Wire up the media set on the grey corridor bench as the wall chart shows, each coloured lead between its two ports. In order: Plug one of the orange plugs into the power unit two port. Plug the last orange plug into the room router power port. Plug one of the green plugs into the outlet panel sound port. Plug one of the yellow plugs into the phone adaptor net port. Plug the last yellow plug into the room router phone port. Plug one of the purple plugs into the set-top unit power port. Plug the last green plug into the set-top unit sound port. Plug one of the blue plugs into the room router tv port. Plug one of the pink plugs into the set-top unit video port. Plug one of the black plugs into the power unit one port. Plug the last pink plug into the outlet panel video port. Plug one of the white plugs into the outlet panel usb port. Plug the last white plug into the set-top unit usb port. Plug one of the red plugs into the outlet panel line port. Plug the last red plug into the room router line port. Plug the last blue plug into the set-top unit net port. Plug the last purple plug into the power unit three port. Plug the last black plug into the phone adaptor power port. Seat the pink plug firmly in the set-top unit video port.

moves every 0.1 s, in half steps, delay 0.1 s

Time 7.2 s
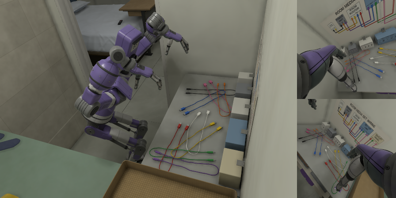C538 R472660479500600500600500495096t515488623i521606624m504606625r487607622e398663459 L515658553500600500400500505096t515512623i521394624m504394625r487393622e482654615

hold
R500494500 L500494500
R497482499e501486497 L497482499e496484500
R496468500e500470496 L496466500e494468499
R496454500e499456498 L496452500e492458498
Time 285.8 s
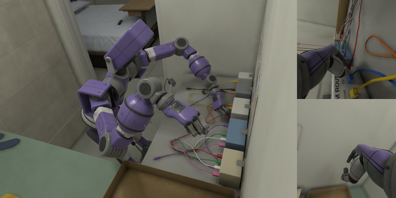C538 R518640376540589477554457428010t517529607i518565608m507543574r490541566e437666394 L576738493561572466539510591001t513465624i517442626m507455563r490457556e523665582

L499500498t505470487i505531485
Lt502489497i502511496
Lt500501500i500499500
Lt500501500i500499500
Lt500501500i499498500
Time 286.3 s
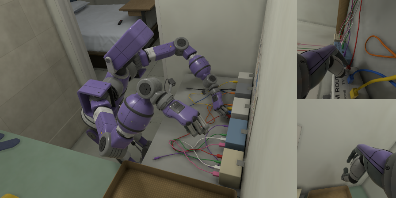C538 R518640376540589477554457428010t517529607i518565608m507543574r490541566e437666394 L576738493561572466539510591004t513467625i517441626m507455563r490457556e523665582

Lt500501500i500498500
Lt500504499i499494499m500500502r500501502
Lt502504499i499496499m500499504r500501505
Lm500501506r500503506
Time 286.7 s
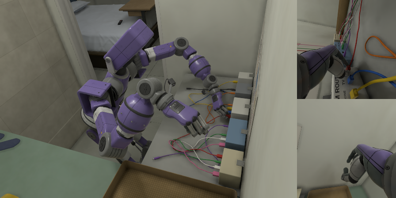C538 R518640376540589477554457428010t517529607i518565608m507543574r490541566e437666394 L576738492560572466540510591009t513470624i516436626m507455565r490458558e523665582

Lt503503500i499500500m499501503r500502506
L501500502t503502501m499503505r500501505
Lm499501505r500500504
Lt503502502m500500505
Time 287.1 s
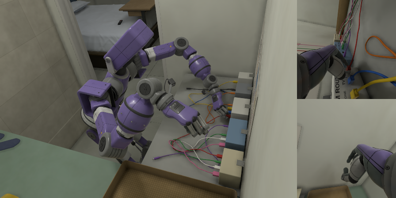C538 R518640376540589477554457428010t517529607i518565608m507543574r490541566e437666394 L576738492561572466540510591008t514470624i515436626m506457571r490460564e523665582

Lt503503501m500500502
Lm500499502
L499498503
L492476508
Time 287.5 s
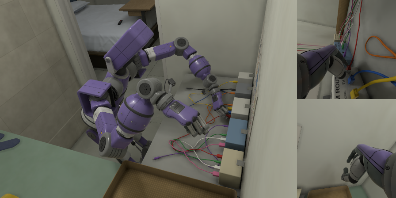C538 R518640376540589477554457428010t517529607i518565608m507543574r490541566e437666394 L576738492560572466540509591009t516470624i515436626m506457574r490460566e523665582

L484452513500502500500
L477446517500512500500t499500501
L470458517500526500500t498498500
L467474520500534500500
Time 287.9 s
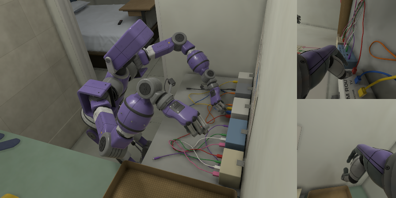C538 R518640376540589477554457428010t517529607i518565608m507543574r490541566e437666394 L571729495558572461547509588011t516472625i515436626m506456574r490460566e521656586

L468484522501538502500t499501499i500498499e492500521
L467492525503540501500t500503500i500496500e494516522
Re500498500 L466496528502540499500e494524522
L466496528500540500500t500502500e496524515
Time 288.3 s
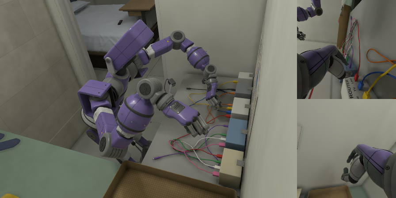C538 R518640376540589477554457428010t517529607i518565608m507543574r490541566e437666394 L564726500545572448569509572014t515473625i515433625m506456575r490460566e519658591

L468498527500540500500e498520510
L470500526502540499500e498516505
L468502527502540499500e502514499
L468500527501540502500e504510494
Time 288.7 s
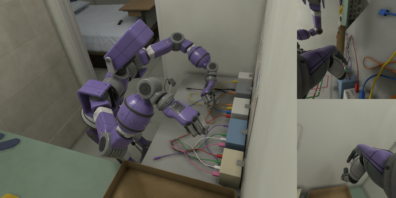C538 R518640376540589477554457428010t517529607i518565608m507543574r490541566e437665394 L557726504531572438585508552015t515474624i515432626m506456575r490460566e518661592

L470502526501540502500
L469500524500540500500
L468500527502540499500
L470502526502538499500
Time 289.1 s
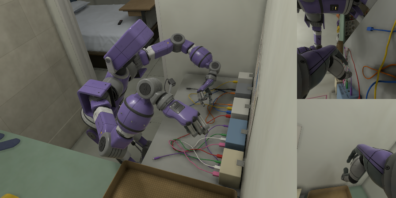C538 R518640376540589477554457428010t517529607i518565608m507543574r490541566e437665394 L549726511510572432597508523015t515474624i515432626m506456575r490460566e519663591

L470502526500540500500
L469502524500540500500
L469502524502540499500
L469502524502538499500
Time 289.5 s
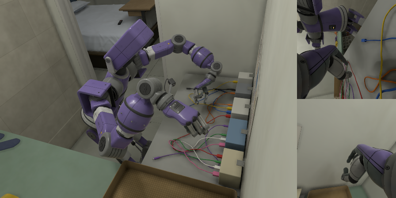C538 R518640376540589477554457428010t517529607i518565608m507543574r490541566e437665394 L542726516492573432600507495015t515474624i515432626m506456575r490460566e521663588

L467504525500540500500
L469506524500540500500e506492482
L471506523500540500500
L470506521502540499500
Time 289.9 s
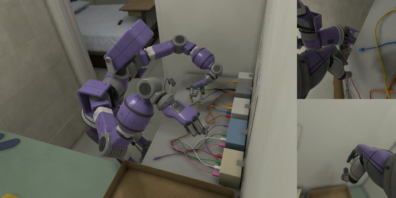C538 R518640376540589477554457428010t517529607i518565608m507543574r490541566e437665394 L535727521473573437594506467015t515474624i515432626m506456575r490460566e522662585

L468510522502540499500
L468514522500540500500
L472516521500538500500
L473520518500540500500
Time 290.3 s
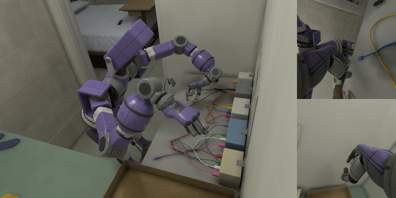C538 R518640376540589477554457428010t517529607i518565608m507543574r490541566e437665394 L528730526457573447581506442015t515474624i515432626m506456575r490460566e523663582

L475524517500538500500
L478532516500540500500
L483536512501540497500
L484538509501540497500e511510460
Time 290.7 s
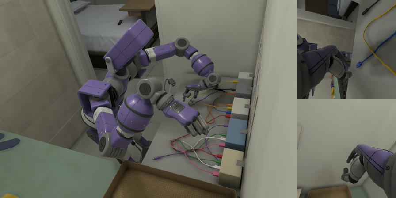C538 R518640376540589477554457428010t517529607i518565608m507543574r490541566e437665394 L523736530444573461562506422015t515474624i515432626m506456575r490460566e525665577

L485536506500536500500e508508464
L493522503500522500500
hold
L501502502
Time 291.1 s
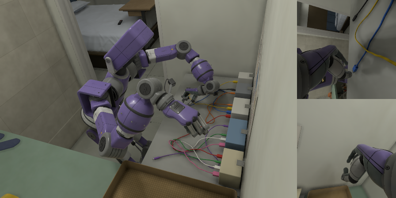C538 R518640376540589477554457428010t517529607i518565608m507543574r490541566e437665394 L520741531438573471547506412015t515474624i515432626m506456575r490460566e526666572

hold
L500500500500500500500
hold
L497502499
L492522501
L486540502
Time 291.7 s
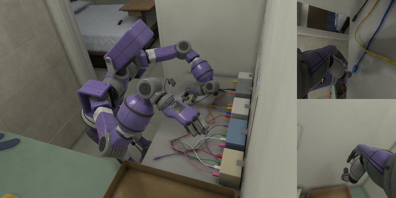C538 R518640376540589477554457428010t517529607i518565608m507543574r490541566e437665394 L520742531438573471547505412015t515474624i515432626m506456575r490460566e526667572

L489542500
L496532500
L500518500
hold
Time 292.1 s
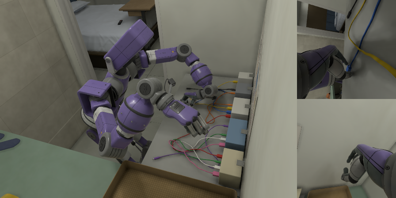C538 R518640376540589477554457428010t517529607i518565608m507543574r490541566e437665394 L518749532438573471547505412015t514474624i515432626m506456575r490460566e526671571

hold
Lt502497500i500504500
Lt502495500i500506500
L498502501i500506500
Lt502495500i501506500
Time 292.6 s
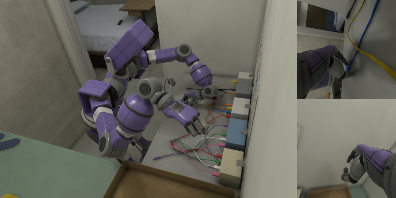C538 R518640376540589477554457428010t517529607i518565608m507543574r490541566e437665394 L518749531438573471547505412009t513471624i515437626m506456574r490460566e526671571

Lt502496500i501506500
Lt502496500i501506500
Lt502496500i501507499
Lt501498500i500505499
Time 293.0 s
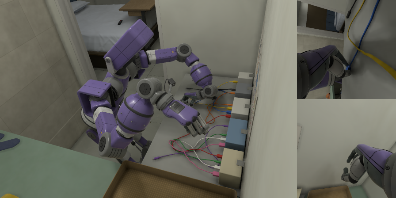C538 R518640376540589477554457428010t517529607i518565608m507543574r490541566e437665394 L518749532438573471547505412005t514468625i516441627m506456574r490460566e526671571

Lt502493498i501509497m500500498r500500499
Lt502488496i502513495m500500497r500500497
Lt503486496i503514495m500500497
L500494500t503485496i503514495m500500497r500500497
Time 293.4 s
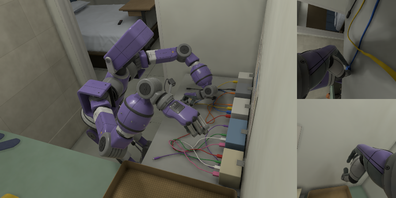C538 R518640376540589477554457428010t517529607i518565608m507543574r490541566e437665394 L518749532438573471547505412003t513467624i516443626m506456572r490460563e526671571

L500482500t503486496m500500497r500500497
L500468500t502488497i501512496m500500497
L500456500t502493498i500509497m500500497r500500497
L500448500t502494499i500507498m500500497r500499497
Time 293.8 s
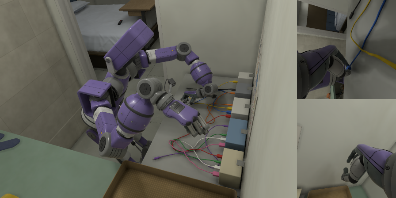C538 R518640376540589477554457428010t517529607i518565608m507543574r490541566e437665394 L518743532438573471547505412003t514467624i516442626m506456568r490460560e526668573

L500448500m500500497r500499498
L500468500t501493498r500498499
hold
L500500500
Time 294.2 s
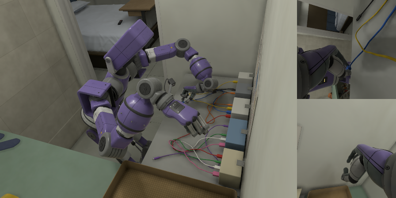C538 R518640376540589477554457428010t517529607i518565608m507543574r490541566e437665394 L518736532438573471547505412004t515468625i516442626m506456566r490458558e525664575

hold
hold
hold
L507494486500484500500t501490498i501510497e500496500
L517488473500468500500t501490497m500500499r500500499e499494503
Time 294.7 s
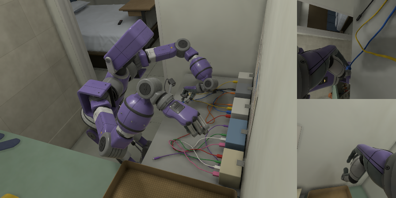C538 R518640376540589477554457428010t517529607i518565608m507543574r490541566e437665394 L519736531439573469551506414004t514468624i516442626m506456566r490458558e525664575

L520484465500460500500m500499498e497494508
L518486466499460498500i502511496r500499498e498496510
L518488466497460499500
L520488465498460501500
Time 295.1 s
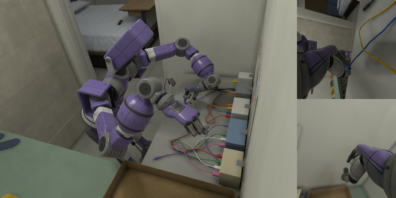C538 R518640376540589477554457428010t517529607i518565608m507543574r490541566e437665394 L523733523451573453573505432004t514468624i516443626m506455564r490457556e525663577

L520490465500462500500
L520492465500462500500
L519492464500460500500
L517494464498460501500t501488497m500500499
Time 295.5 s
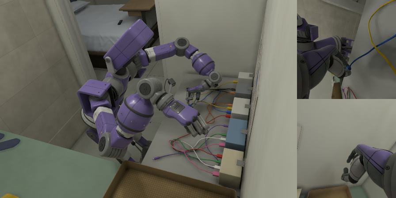C538 R518640376540589477554457428010t517529607i518565608m507543574r490541566e437665394 L528731515466574441589505455004t514468624i516443626m506455564r490457556e524664579

L517496462497460499500t501489497i501509497
L519496464499460498500t501488497i501510497
L517496464500462500500t502486496i502513496
L517496462500462500500t502488497i502511497e495492513
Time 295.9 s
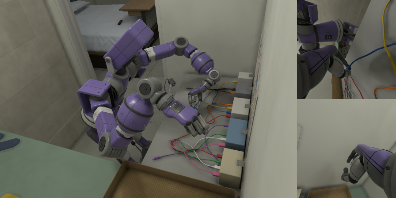C538 R518640376540589477554457428010t517529607i518565608m507543574r490541566e437665394 L532730508482573435597505478004t514468624i516443626m506455563r490457556e523664581

L518498462499460498500i502512496e495490513
L518498462499460498500t502487496i502514495
L518498462497460499500t502485495i502516494
L518498462498460501500t502482494i503517493
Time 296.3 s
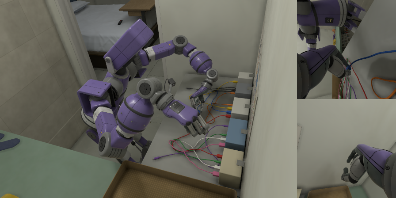C538 R518640376540589477554457428010t517529607i518565608m507543574r490541566e437665394 L537730499504573432599504510004t514468624i516443626m506455563r490457556e522663584

L518498462500460500500t503480493i504519492
L518498460500462500500t503479492i504520491
L518498460499462498500
L520500459499460498500t506480493
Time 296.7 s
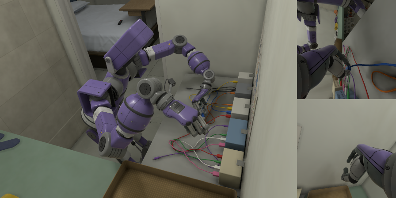C538 R518640376540589477554457428010t517529607i518565608m507543574r490541566e437665394 L542730490522574436593504537000t510465623i525446626m506455563r490457556e522662585

L518500460499460498500t509481494i495518492
L518500460500460500500t511482494i494519491
L520500459499460498500t512482494
L520502459499462498500
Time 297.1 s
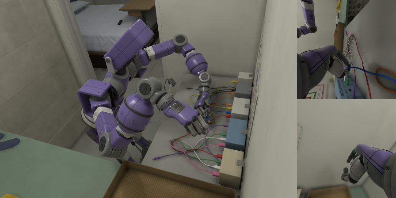C538 R518640376540589477554457428010t517529607i518565608m507543574r490541566e437665394 L547730482540573445578504562001t510465623i519444626m506455563r490457556e523660582

L520502459500462500500t512480493i500520491
L520504459500462500500
L522506460501460497500
L525512461501460497500t508479492i493521489
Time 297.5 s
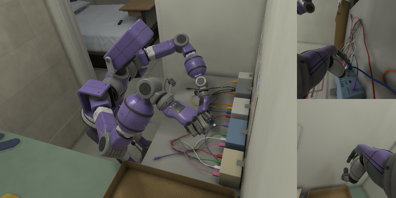C538 R518640376540589477554457428010t517529607i518565608m507543574r490541566e437665394 L552731475554573459558503581000t514465624i529446625m506455563r490457556e525655573

L526516465500464500500
L529524470500468500500t511481492i493522489
L528528479500480500500t512480492i498521490
L522530486i500519492
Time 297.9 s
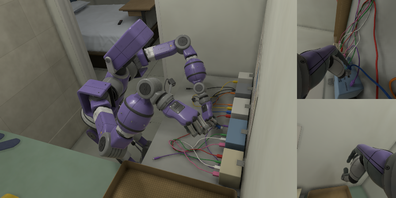C538 R518640376540589477554457428010t517529607i518565608m507543574r490541566e437665394 L558736469561574471539503592004t519468624i518444626m506455563r490457556e526654562

L513518495499498498500t504481494i501515494
Lt497487497i500510497
L499500498t493490497i501508497
hold
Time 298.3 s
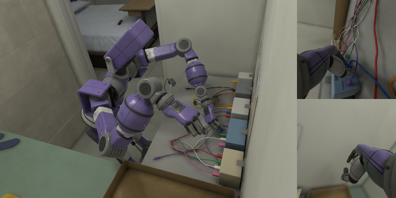C538 R518640376540589477554457428010t517529607i518565608m507543574r490541566e437665394 L560738468562573472538503592004t519467625i516443626m506455563r490457556e527657561

hold
hold
hold
L506500498502506495500
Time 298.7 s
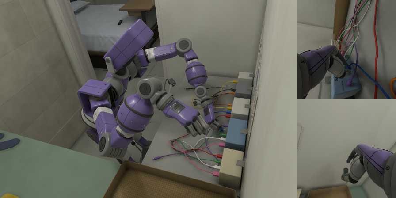C538 R518640376540589477554457428010t517529607i518565608m507543574r490541566e437665394 L559738468562573472538503592004t515468624i516443626m506455563r490457556e527657561

L510500493503512492500
L508500494501510493500
hold
hold
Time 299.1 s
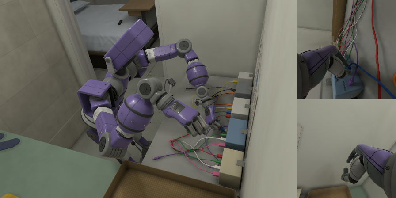C538 R518640376540589477554457428010t517529607i518565608m507543574r490541566e437665394 L561738467564571469544500590004t515468624i516443626m506455563r490457556e527659561

Lt501489497
hold
hold
L503500501502498504500
